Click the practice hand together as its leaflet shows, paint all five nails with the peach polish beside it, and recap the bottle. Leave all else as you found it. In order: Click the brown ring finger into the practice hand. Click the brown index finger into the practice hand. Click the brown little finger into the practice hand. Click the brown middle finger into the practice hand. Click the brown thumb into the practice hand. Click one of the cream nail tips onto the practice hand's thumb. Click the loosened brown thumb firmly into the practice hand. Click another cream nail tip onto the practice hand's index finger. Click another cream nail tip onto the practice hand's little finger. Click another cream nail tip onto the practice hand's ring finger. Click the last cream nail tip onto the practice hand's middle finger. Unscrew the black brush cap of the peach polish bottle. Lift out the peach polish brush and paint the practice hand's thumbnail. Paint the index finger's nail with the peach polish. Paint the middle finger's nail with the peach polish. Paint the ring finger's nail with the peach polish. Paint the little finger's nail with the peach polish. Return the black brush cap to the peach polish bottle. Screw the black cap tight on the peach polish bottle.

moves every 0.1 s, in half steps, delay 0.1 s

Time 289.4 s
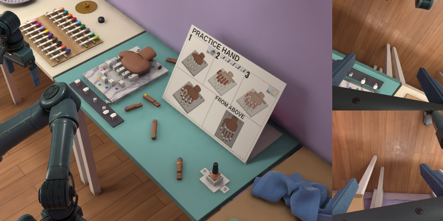C546 R431778403499600500418499557110e423724478 L374766551500600500418501557110e304724576

hold
B501499499
B503496496
B506492492
B510487487
B513483483
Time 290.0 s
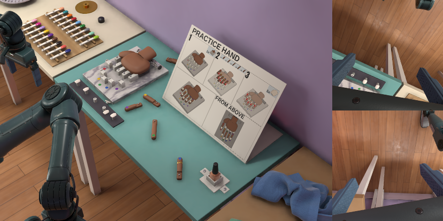C546 R432778402499600500419499558110e425724476 L377766550501600500418501558110e307724576

B516479480
B518476476
B521472473
B523469470
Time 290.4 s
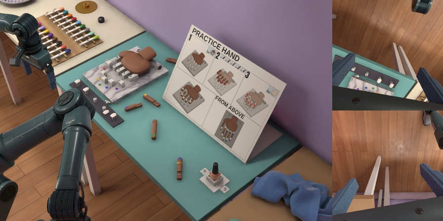C546 R438778395500600500422499563110e435724470 L391766546501600500422501562110e323724576

B525466467
B527464464
B528462463
B529460462
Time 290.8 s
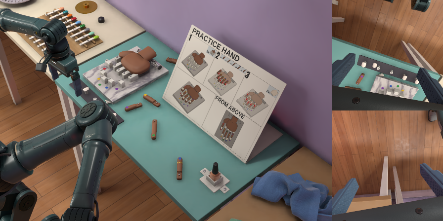C546 R447778382500600500428499570110e451724457 L415766538500600500428501569110e350724574

B529459461
B530459460
B530459460
B529460460
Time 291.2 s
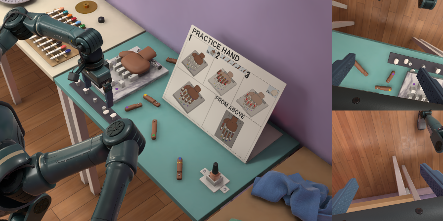C546 R457778366500600500437499577110e469724440 L442766525500600500436500577110e382724568

B529460461
B528462463
B527464465
B525466466
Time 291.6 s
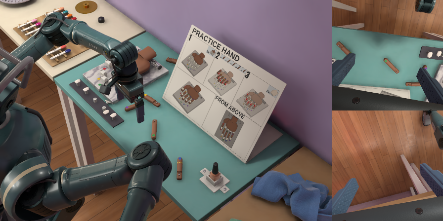C546 R464778350500600501446499584110e485724422 L467766509500600500445500584110e412724558

B524468468
B521471472
B519474475
B516478479
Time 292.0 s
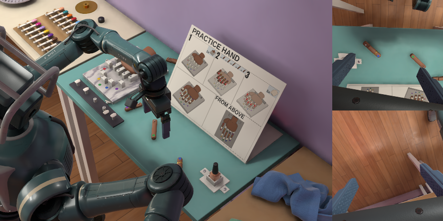C546 R469778334500600501455499589110e498724402 L488766492500600500454500589110e441724546

B514482482
B511487486
B508491490
B504495495
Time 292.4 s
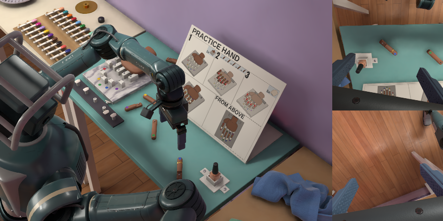C546 R471778327500600501459499591110e502724395 L497766484500600500458500591110e450724541

hold
hold
hold
hold
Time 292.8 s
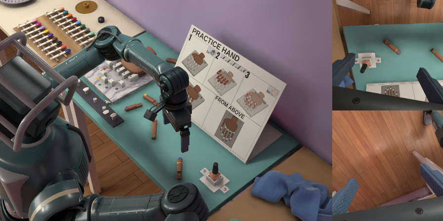C546 R471778326500600501459499591110e503724394 L499766482500600500459501591110e452724540

hold
L501522506500484500490
L500546512500464500470
L501572520500442500500
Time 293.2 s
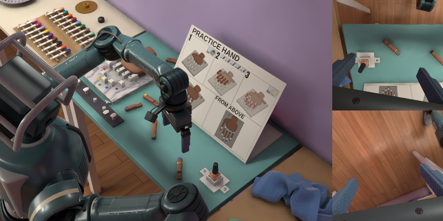C546 R471778326500600501459499591110e503724394 L499769483500600500452501588104e452725540

L502590524500428500460
L502600528500420500500
L502600528500420500462
L502592526500424500500
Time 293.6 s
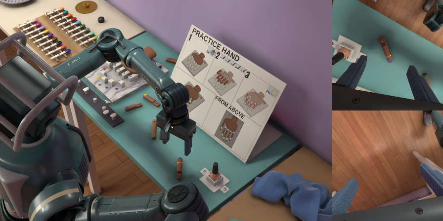C546 R471778326500600501459499591110e503724394 L500790489500600500411500546062e452733547

L501582522500434500474e500524514
L501562518500450500500e500518510
L500542512500466500500e499510506
L501522506500482500500e500506502
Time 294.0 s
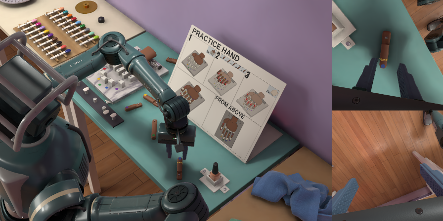C546 R471778326500600501459499591110e503724394 L500803492500600500401500512036e452737549

hold
L500500500
L500500500500500500500
L500500502500500500497
L503508508500498500500
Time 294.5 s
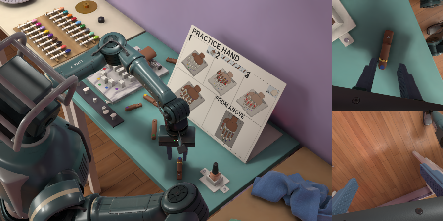C546 R471778326500600501459499591110e503724394 L500805493500600500400500507036e452737549

L506518515500498500495
L509526521500498500500
L510526523500496500500
L506530515
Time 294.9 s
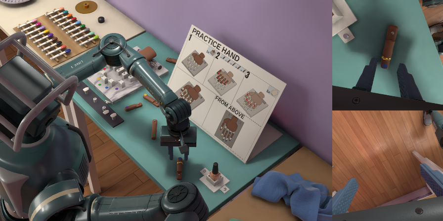C546 R471778326500600501459499591110e503724394 L502809496500600500400500506033e452739550

L503530506
L500526500
L500518500500500500477
L500510500
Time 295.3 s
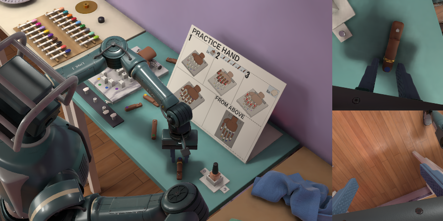C546 R471778326500600501459499591110e503724394 L502814498500600500400500504027e452742551

L500504500
hold
L500498500
L500484500
L499468504500502500500
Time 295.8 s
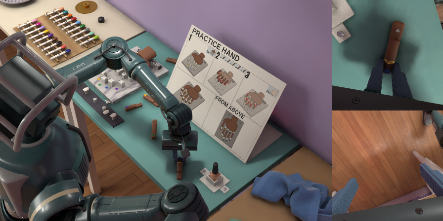C546 R471778326500600501459499591110e503724394 L502815498500600500400500504016e452743551

L484462529500508500500
L467468558500514500500
L453476586500520500500
L445482600500524500500
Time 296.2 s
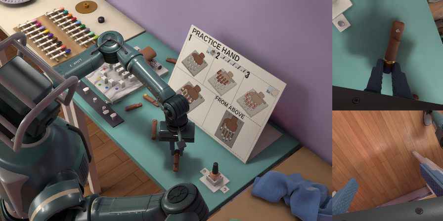C546 R471778326500600501459499591110e503724394 L498808506500600500401500511016e444739561

L442486606500524502500
L442486608500524502500e414494568
L442486606500526502500e409494561
L442486606500526502500
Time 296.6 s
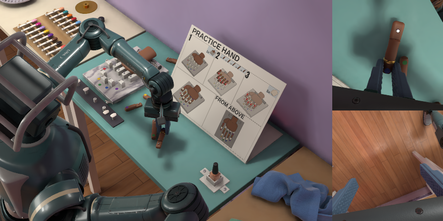C546 R471778326500600501459499591110e503724394 L488805525500600500404500527016e431739573

L440486607500524502500
L440486607500524502500
L442486606502526500500
L442486608502526500500
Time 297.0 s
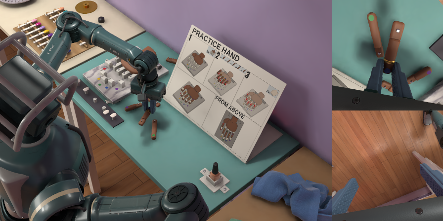C546 R471778326500600501459499591110e503724394 L476802547500600499410500544016e410740584

L442484608500526502500e409512516
L442484608500524502500e414510510
L442486606500524502500
L442486606500526502500
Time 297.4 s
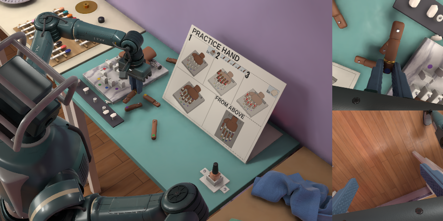C546 R471778326500600501459499591110e503724394 L464799570500600500420501560016e391743588

L444486604502526500500
L447488598502524500500
L456498578500518502500
L469506558500512502500
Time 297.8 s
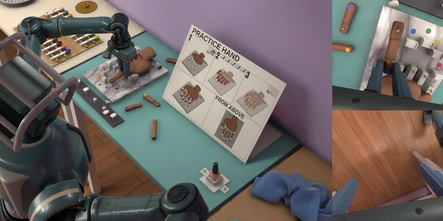C546 R471778326500600501459499591110e503724394 L452796592501600500432501573016e377748588

L485514531
L496516511502504500500
L500512500
hold
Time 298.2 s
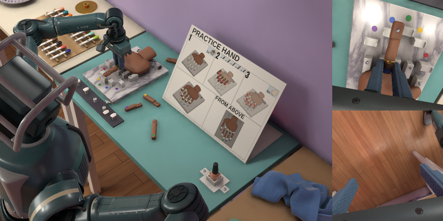C546 R471778326500600501459499591110e503724394 L448799600500600500436500577016e374750588

hold
hold
L506508499
L512514498
L514518498
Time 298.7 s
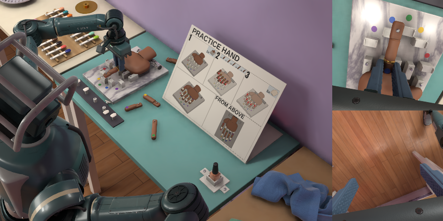C546 R471778326500600501459499591110e503724394 L448800599500600500436500577016e374750588

L514516498498500500500
L508516499
L502516500
L500516500
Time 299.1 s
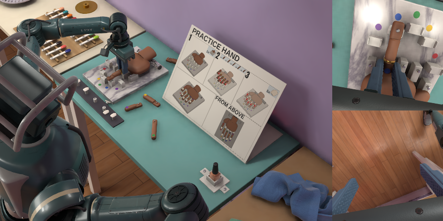C546 R471778326500600501459499591110e503724394 L451803599500600499436500577016e377750589

L500516500
L500516500
L500522500
L500528500
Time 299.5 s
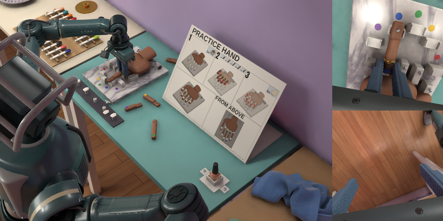C546 R471778326500600501459499591110e503724394 L451805599500600500436500577016e377750589

L500532498
L500536498
hold
L500520500
L500502500e502494500
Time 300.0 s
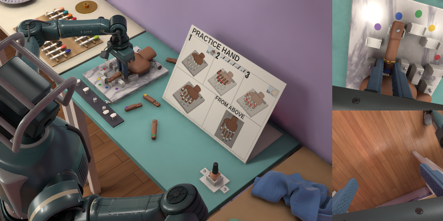C546 R471779325500600501459499591110e503724394 L451805599500600500436500577016e377750589

L500498498e502492500
hold
hold
hold
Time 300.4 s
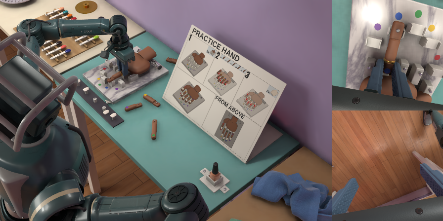C546 R471778326500600501460499591110e503724394 L451805599500600500436500577016e376750589

L502498498500502502510
L500498498500502500506
hold
hold
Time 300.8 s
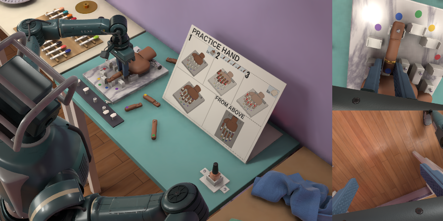C546 R471778326500600501459499591110e503724394 L451805599500600500437500578022e377749589

L500490502
L502472502
L509458492500488502503
L523454476500466500500
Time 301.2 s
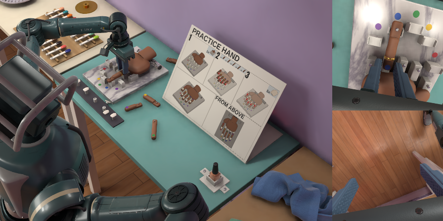C546 R471778326500600501459499591110e503724394 L451801599500600500437500577024e376749589

L533464464500444500503
L536482460500430500500
L536494460502422500500
L536500462502420500500e532482499
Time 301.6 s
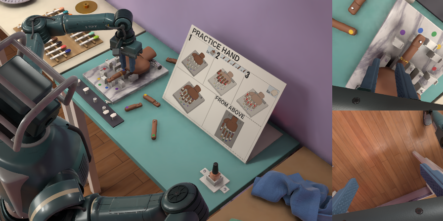C546 R471778326500600500459499591110e503724394 L458795591500600500408500538028e384746589

L536500462500420500505
L536500462500418498500
L536504460500418498500
L536510460502420500500
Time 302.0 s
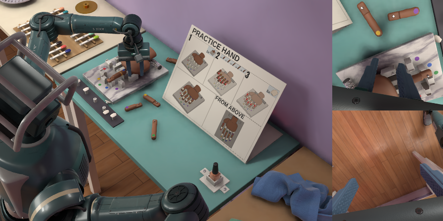C546 R471778326500600501459499591110e503724394 L465795584500600500401500488033e389743588

L538524458502424500503
L538544458500428500500e544498495
L532552462500442498500e539498494
L526544472500460498500
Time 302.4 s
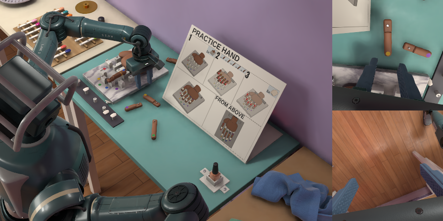C546 R471778326500600501459499591110e503724394 L473801575499600500420499440036e398742587

L516528483500476498500
L507514493
L500504500500498500500
hold
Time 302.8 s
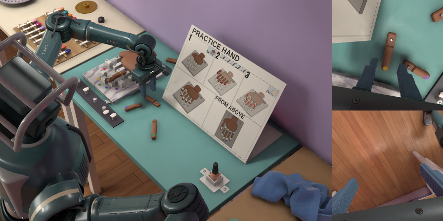C546 R471778326500600501459499591110e503724394 L475807572500600500430500428036e402743587

hold
hold
L495512507500496500495
L492526511500492500500
L491536509
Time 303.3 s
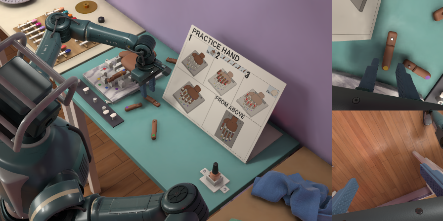C546 R471778326500600501459499591110e503724394 L475808573500600500431500427031e402743587

L496534503
L500526500
L500520500500500500477
hold
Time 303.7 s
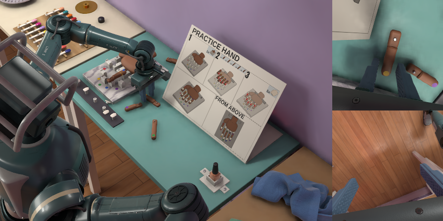C546 R471778326500600501459499591110e503724394 L474815573500600500433500426022e402746587

L500504500
hold
L500498500
L500484500
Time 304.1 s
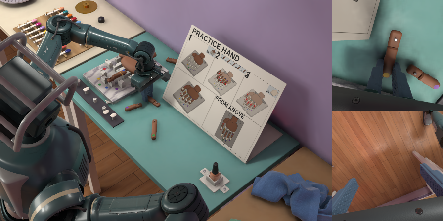C546 R471778326500600501459499591110e503724394 L474815574500600500433500426016e402746587

L498464502500502500500
L490444512500512500500
L479430524500524500500
L464424538500540500500
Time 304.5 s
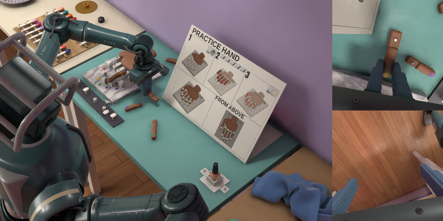C546 R471778326500600501459499591110e503724394 L473807575500600500429500430016e400744587

L453426548500554500500
L449448551500564502500
L451472550500570502500e454500501
L453492550498572502500
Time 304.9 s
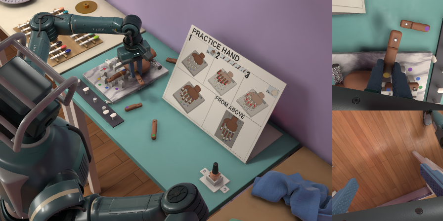C546 R471778326500600501459499591110e503724394 L463794585500600500407500463016e389743588

L455498548498574502500
L455502548500574502500
L455500548500574500500
L455500548500574500500
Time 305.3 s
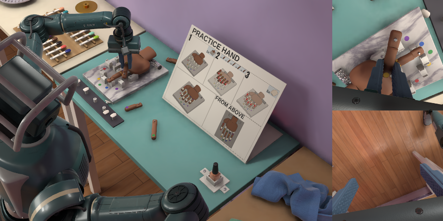C546 R471778326500600501459499591110e503724394 L454793595500600500401500515016e380745589

L455500546500574500500
L455504546500570502500
L457508545500566502500
L464520538500552502500
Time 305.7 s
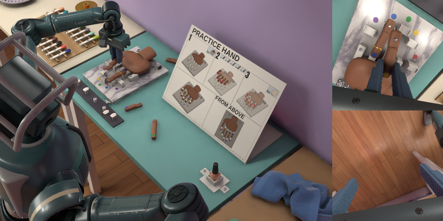C546 R471778326500600501459499591110e503724394 L444794605500600500422500562016e373749588

L472530529500534500500
L484530515500516500500
L495522505
L500512500
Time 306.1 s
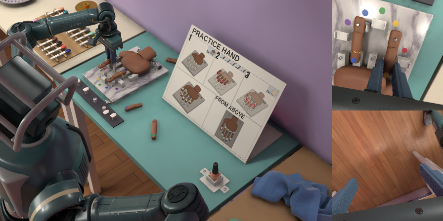C546 R471778326500600501459499591110e503724394 L439800610500600500436500577016e368752587

hold
hold
hold
L502508500
L500516500498500500500
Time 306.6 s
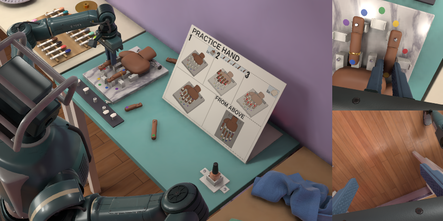C546 R471778326500600501459499591110e503724394 L439800610500600500436500577016e368752587

L500520500
L500518500
L500516500
L500516498
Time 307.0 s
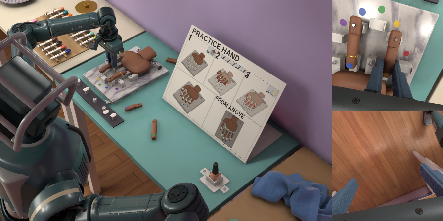C546 R471778326500600501459499591110e503724394 L440804610500600500436500577016e368752587

L500516498
L500518498
L500524498
L500530498
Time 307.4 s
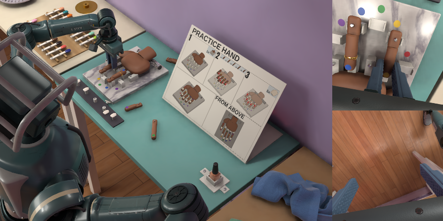C546 R471778325500600501459499591110e503724394 L439805610501600501436500577016e368752587

L500534498
hold
L500518498
L500500498
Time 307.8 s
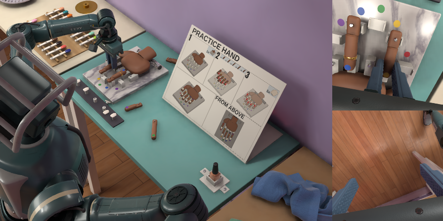C546 R471779325500600501459499591110e503724394 L439805610501600501436500577016e368753587

L500496498
hold
hold
L500500500500500500500
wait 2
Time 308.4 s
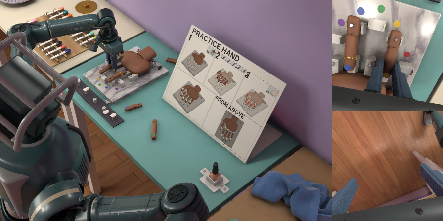C546 R471778326500600500459499591110e503724394 L439805610501600500436500577016e368753587

hold
L500500500500500500510
L500500500500500500506
hold
hold
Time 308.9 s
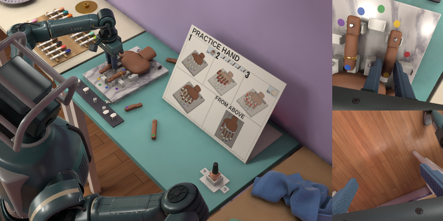C546 R471778326500600501459499591110e503724394 L439805610501600500436500577022e368753587

L500498500
L500482498498500502500
L500462498498498502500
L506454485500482502503
L513456468500458500500
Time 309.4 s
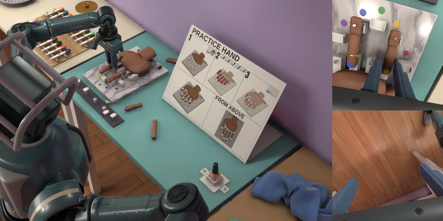C546 R471778326500600501459499591110e503724394 L439802610500600500436500577022e368752587

L517468457500438500500
L517484455502424500500
L517496455502418500500
L517500455500418500503
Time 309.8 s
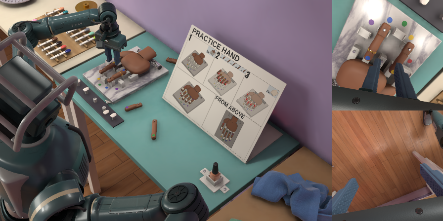C546 R471778326500600501459499591110e503724394 L442795602500600500411500546025e370751587

L517500457500418498500
L515502457500416498500
L515502457500416500500
L517500457500418500503e516488501
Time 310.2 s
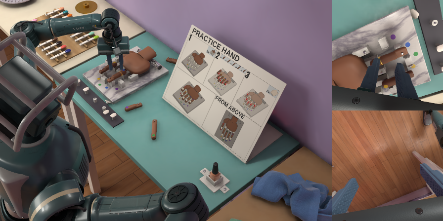C546 R471778326500600501459499591110e503724394 L446795593500600500401500488028e371751588

L517500455500418500500
L515498455502416498500
L515500457502416500500
L517500457500416500503
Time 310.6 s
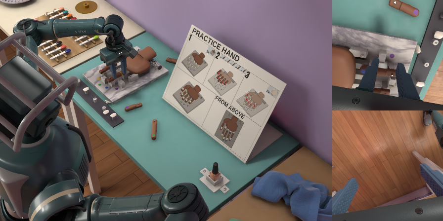C546 R471778326500600501459499591110e503724394 L449795583500600500425500434031e374749588

L517502457500418500500
L515502457500418498500e520490501
L517506455500418498500e522486500
L517514453500416500500
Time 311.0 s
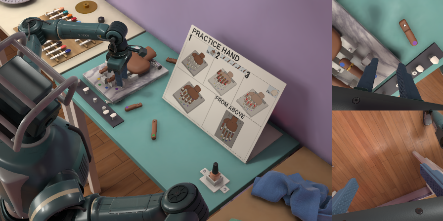C546 R471778326500600500459499591110e503724394 L452795574500600500474500403034e379747589

L518530450500422500500
L516546451500428500500
L514548459500444500500
L511540470500462500500
